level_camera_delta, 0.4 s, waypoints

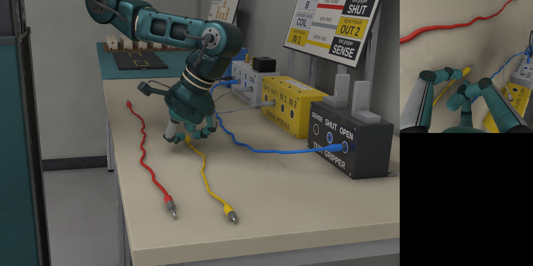R -25 297 985, -6 75 66, 67 -46 59, 23, tips 0 -17 145, -19 -11 99, -18 10 152. Base. Camera 1145, 0 29 96, 100 -1 0

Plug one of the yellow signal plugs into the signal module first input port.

R499512503500500500500i500500500m500500500 B500500500
